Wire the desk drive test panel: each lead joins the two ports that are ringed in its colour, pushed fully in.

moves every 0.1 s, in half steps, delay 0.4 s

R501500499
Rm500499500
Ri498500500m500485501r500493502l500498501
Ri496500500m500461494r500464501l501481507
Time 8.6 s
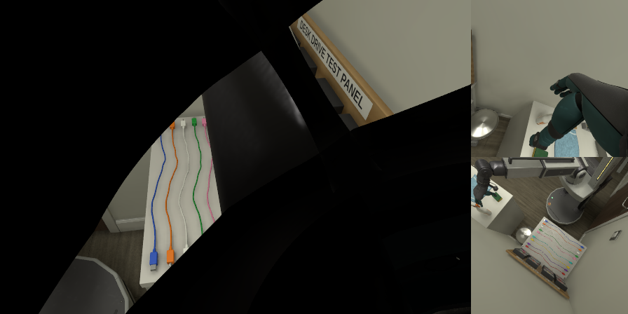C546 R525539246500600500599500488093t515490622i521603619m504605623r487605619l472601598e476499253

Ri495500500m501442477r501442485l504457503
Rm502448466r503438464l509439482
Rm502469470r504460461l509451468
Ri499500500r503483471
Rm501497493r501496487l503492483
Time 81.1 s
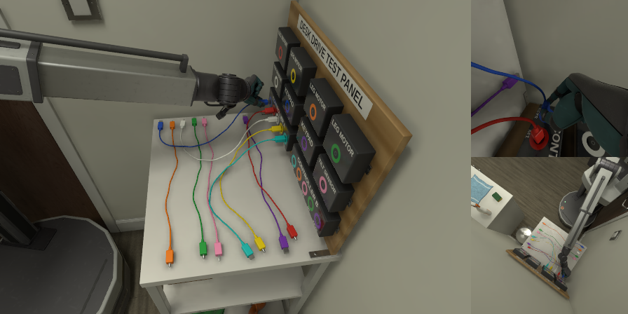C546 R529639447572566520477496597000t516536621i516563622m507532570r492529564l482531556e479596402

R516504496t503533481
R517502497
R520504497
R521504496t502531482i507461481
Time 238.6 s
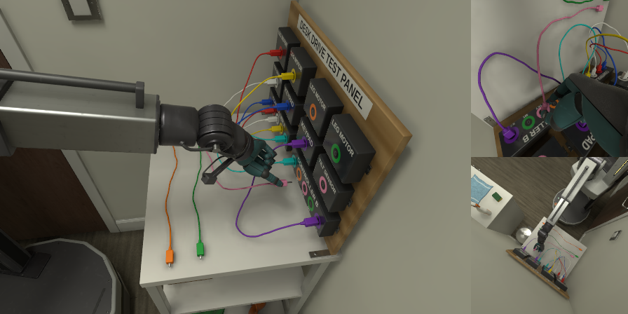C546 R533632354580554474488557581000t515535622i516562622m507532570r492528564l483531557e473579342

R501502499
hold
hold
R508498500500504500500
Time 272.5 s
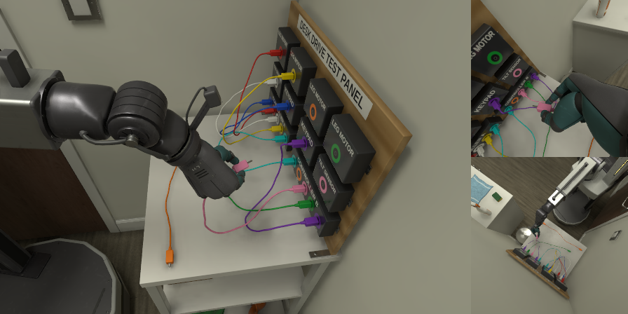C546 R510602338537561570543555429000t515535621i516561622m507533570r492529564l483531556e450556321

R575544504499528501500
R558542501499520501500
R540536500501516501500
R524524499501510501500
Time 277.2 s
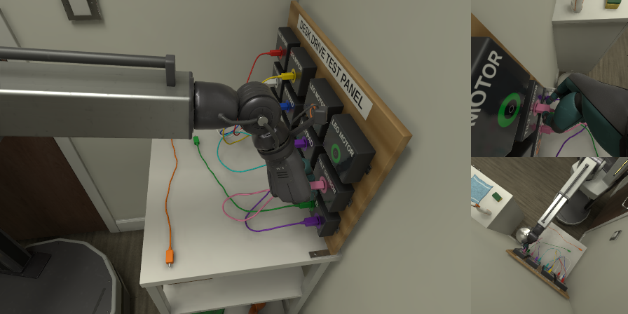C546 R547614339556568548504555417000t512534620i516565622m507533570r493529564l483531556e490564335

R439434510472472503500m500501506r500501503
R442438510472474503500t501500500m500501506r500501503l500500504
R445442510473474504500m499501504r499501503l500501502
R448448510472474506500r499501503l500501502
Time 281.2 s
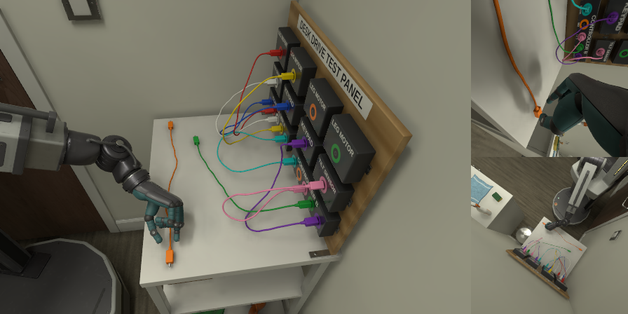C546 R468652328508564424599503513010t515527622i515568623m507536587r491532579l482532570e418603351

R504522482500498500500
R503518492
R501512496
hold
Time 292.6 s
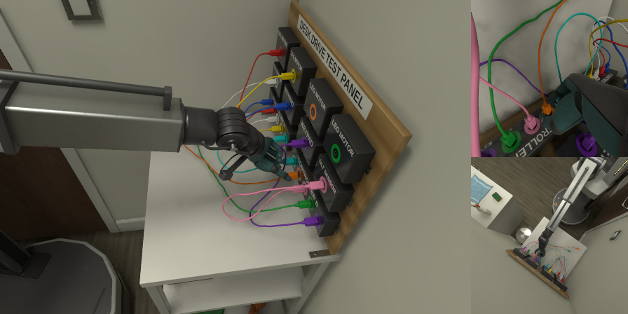C546 R538638365580555477485556581009t515528622i515567623m506536587r492532578l481532571e481586350

hold
hold
R517498497
R520496497
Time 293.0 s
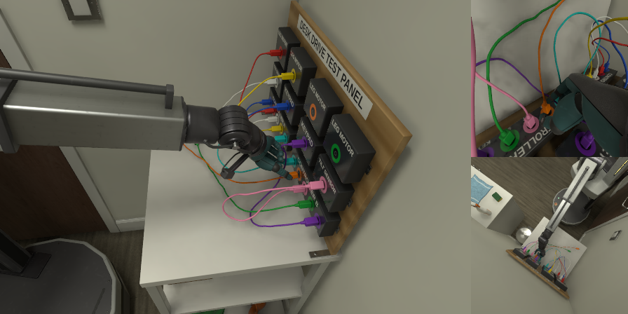C546 R539637365580555477484556581009t515528622i516567623m506536587r492532578l481532571e482585350

R521496496i498501500
R523500494
R521502496
hold
Rl501500500
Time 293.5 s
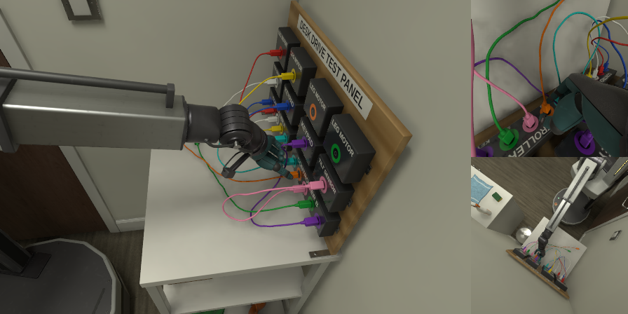C546 R539637365580556478484556581009t515528622i516567623m506536587r492532578l481532571e483584350

Ri498498500
hold
R504502499
R494504503i499497499l501501500
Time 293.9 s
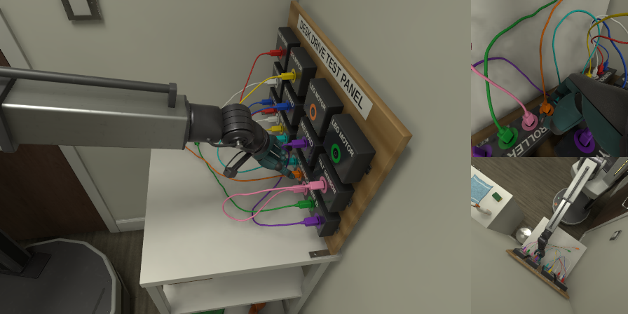C546 R540636365580556478484556581010t515528622i515569623m506536587r492532578l482532571e484584350

R492502503
R489498503
R482490501i499499500
R472480503t500502500i499503501
R459458499506508503500t501509498i501496500m500499498r500499498l500499499
R448440490508516506500t500499500i500501500m500499500r500499500l500500501
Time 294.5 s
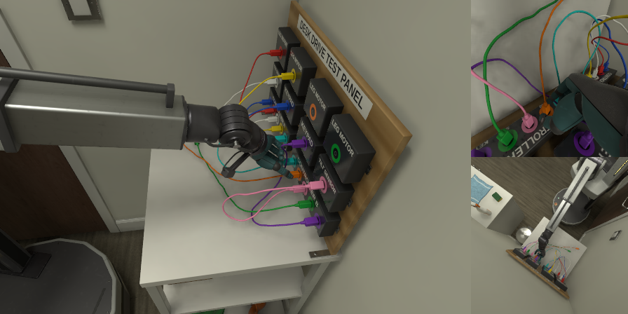C546 R539637366580555477485556581009t515528622i515567622m506536587r492532578l482533570e482585350

R438428486511520508500i500501500m500500501
R434422487513522510500
R432418489514524511500
R434418487516526513500
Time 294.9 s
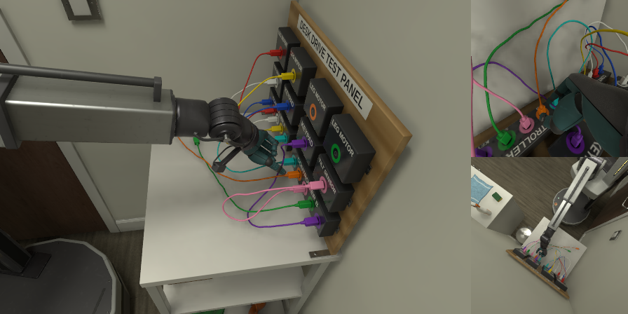C546 R535634367580555477485556582008t515529622i515567623m506537587r492532578l482533570e476580351

R436424490517528517500
R442430493518528518500
R449442497518526518500
R453454501520526520500
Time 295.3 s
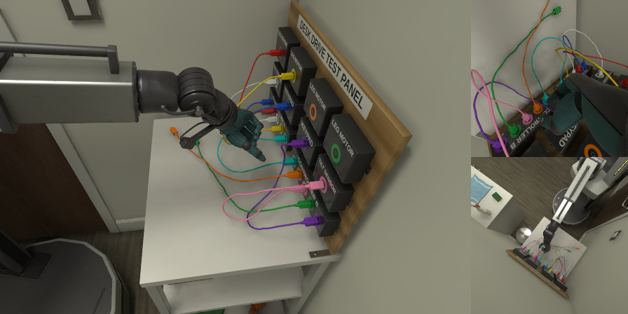C546 R521618364573562470495548588009t515528622i515567623m506536587r492531579l482532571e463565349

R459468507521526521500
R463480511521524521500
R465494518521522521500
R465506524521522521500
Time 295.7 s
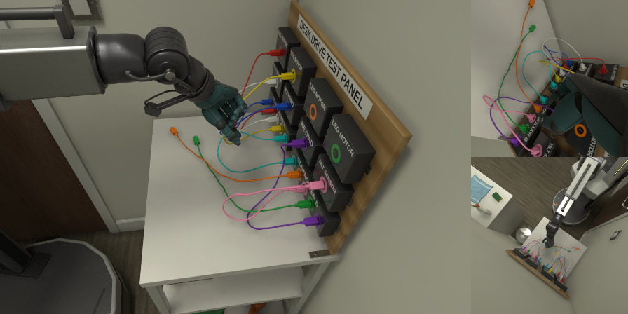C546 R506602363557575466509535593009t515527622i515568623m506536587r492531579l482532571e454551347

R466518531520522523500
R465528538520522523500
R465536541521522524500
R465544544523522523500
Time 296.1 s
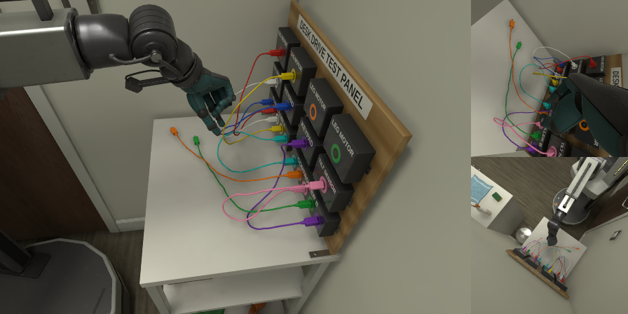C546 R496598366538587470522523595009t515527622i515568623m506536587r492531579l482532571e450546347

R466548548521522521500
R466550548520522523500
R468550550521522524500
R469552548523522523500
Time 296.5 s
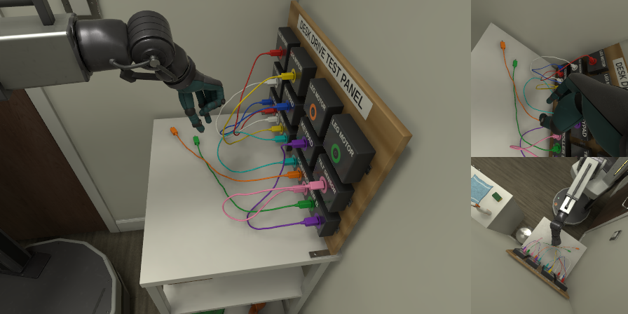C546 R489602373522595477533515593009t515527622i515568623m506536587r492531579l482532571e448550350

R469552548521522521500
R469552548521522521500
R470554550523522523500
R473556550523522523500
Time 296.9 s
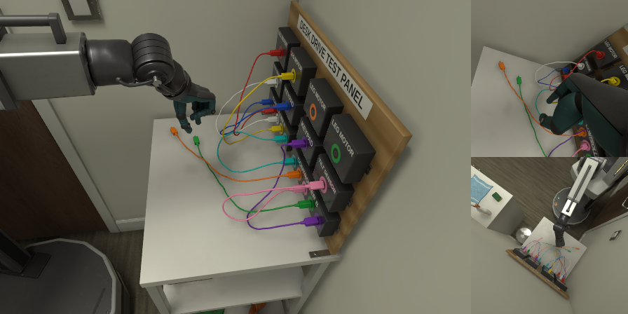C546 R480614385500600491547508588010t515527622i515568623m506536587r492531579l482532571e446559355

R473558550520522523500
R475558551520522523500
R475558551521522521500
R476558552521522521500
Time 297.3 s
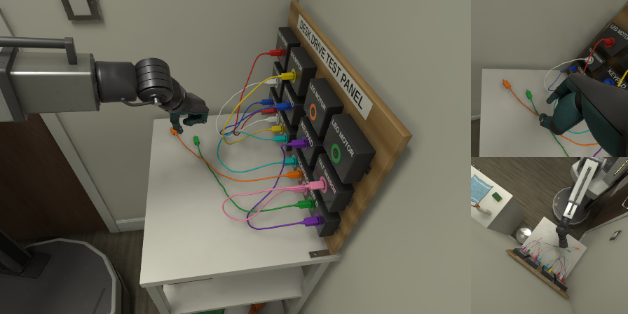C546 R472625397484598508560503580010t515527622i515568623m506536587r492531579l482532571e444571359

R477558551521522521500
R480554548521520518500
R482546541517518514500
R486536531513514513500
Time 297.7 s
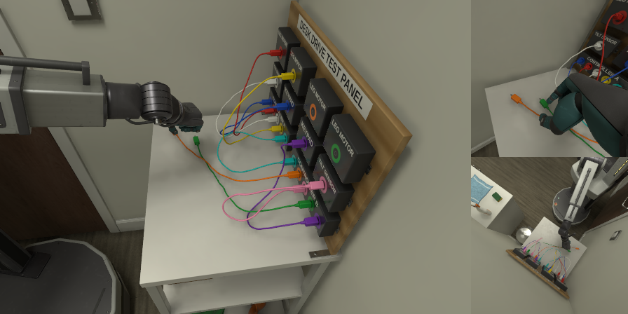C546 R466638408471592525572503569010t515527622i515568623m506536587r492531579l482532571e441584364

R493520516507508507500
hold
hold
hold
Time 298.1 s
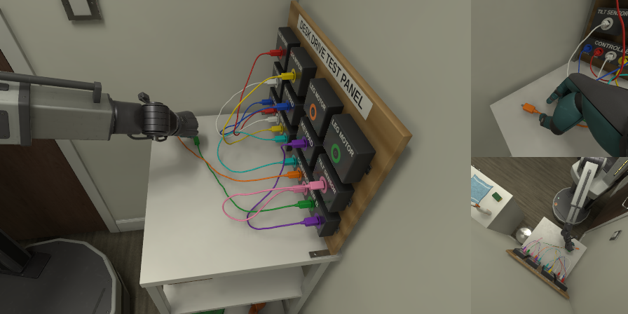C546 R462648418464584541580505560010t515527622i515568623m506536587r492531579l482532571e438597368

hold
R493506510501500501500
R486512523504502501500
R483518525504502501500
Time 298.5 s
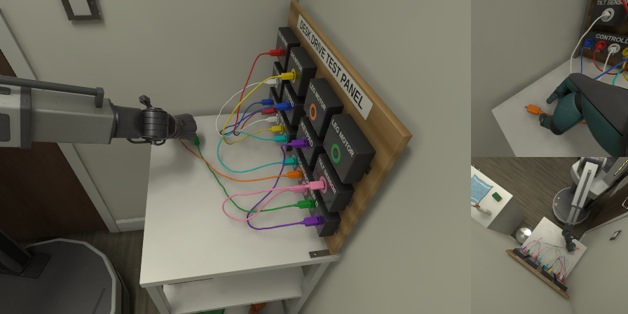C546 R460651422463581546583506556010t515527622i515568623m506536587r492531579l482532571e437601370

R484522521
R490524513
R497518506
R500510500
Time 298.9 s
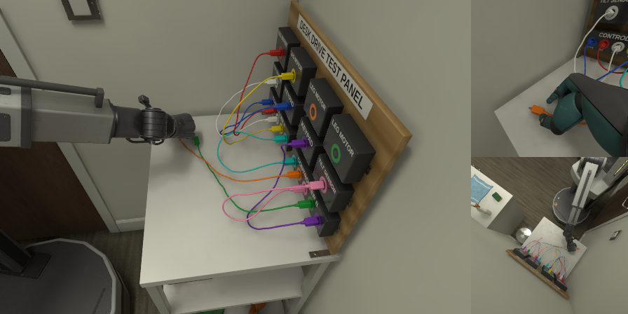C546 R458653425463580548583505555010t515527622i515568623m506536587r492531579l482532571e436602371

hold
hold
Rt500502500i500497500
Rt500505500i500494499
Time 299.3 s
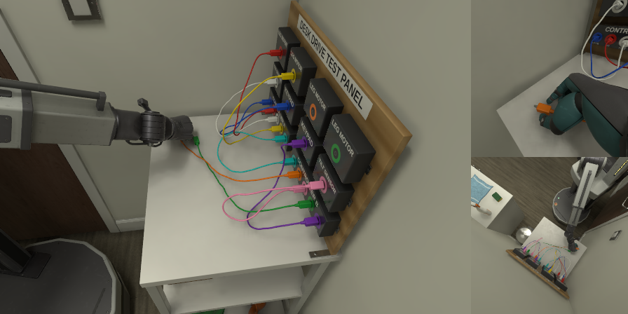C546 R456657428463579548583505555010t515527622i515568623m506536587r492531579l482532571e434606374

Rt500509500i501494499
Rt500504500
Rt500504500
Rt501503498i500499500m500500499r500500499l501500499
R501500499t501509497i500494499m500498496r500499496l501499497
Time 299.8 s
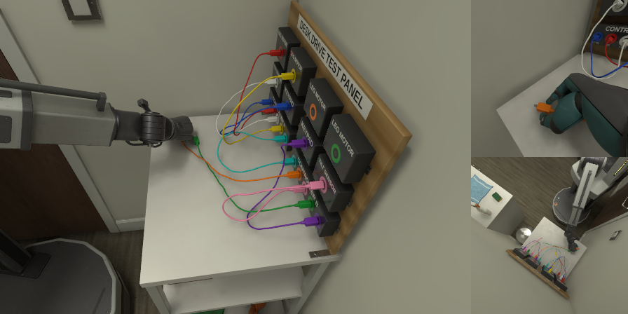C546 R456658428463579548583505555007t515529622i515565623m506536587r492531579l482532571e434607374

Rt502513495i502488497l502499496
Rt501511496m500498496r500499496l502499496
Rt501514495i502485496m500498496r500499496l502500496
Rm501498496r500499496l501499496
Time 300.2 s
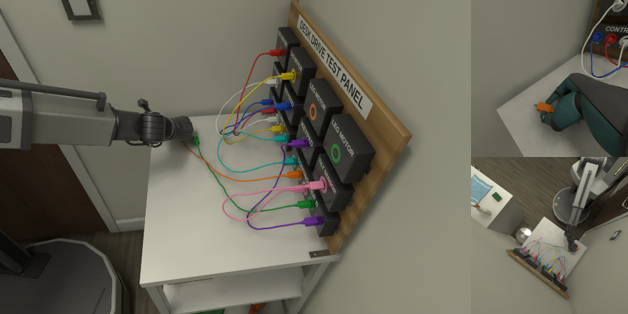C546 R456658428463579548583505555001t515534622i516563622m506536587r492531578l482532570e434607374

Rm501499496r500499496l501499496
Rm500499496r500499496l501499496
R501498499m500499496r500499496l501500496
R501486499m500499496r500499496
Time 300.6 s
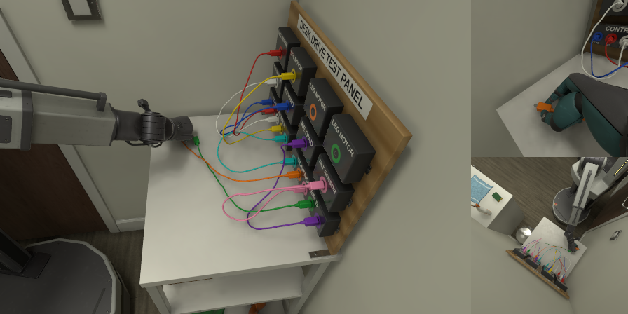C546 R456658428463579548583505555000t515535621i516562622m506534581r492530574l483531565e434607374

R503474494501502501500m500499496r500499496l500500498
R508464477500514503500
R518458459500524503500m500500497r500500497l500501498
R525450443499532501500
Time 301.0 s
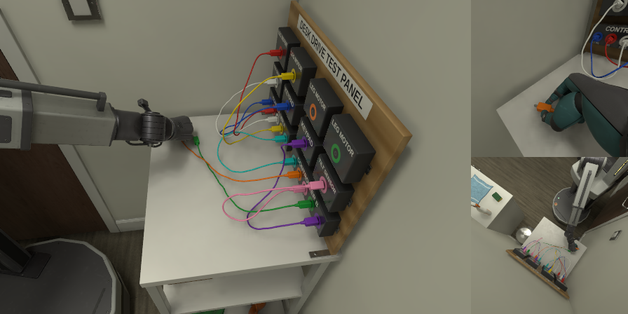C546 R456657428463579548583505555000t515535621i516562622m507532577r492529569l484530560e434607374

R528448435497538503500
R530446431499540504500m500501497r500501497
R531448432500540503500
R531450432500538503500
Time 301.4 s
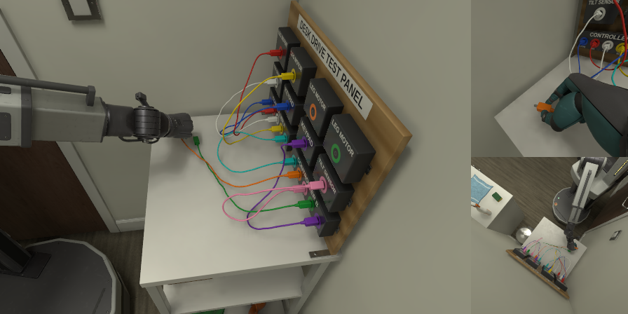C546 R459650422468579552589507545000t515535621i516562622m507532573r492528566l483531557e432600371

R532448431500540503500
R534450429500540503500
R537452429500540503500
R538454431500540503500
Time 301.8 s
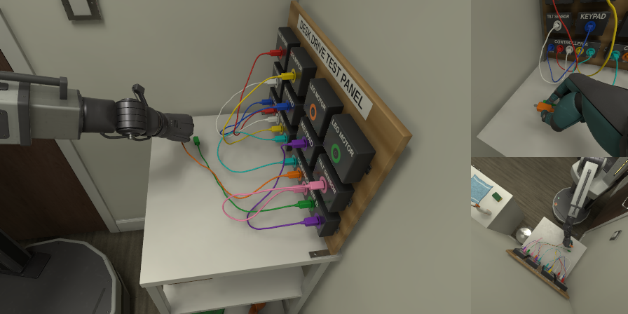C546 R464640410480579558597509522000t515535621i516562622m507533570r492529564l483531556e427590362

R540452432500540503500
R541454433500540503500
R544454436500540503500
R548456441501540501500
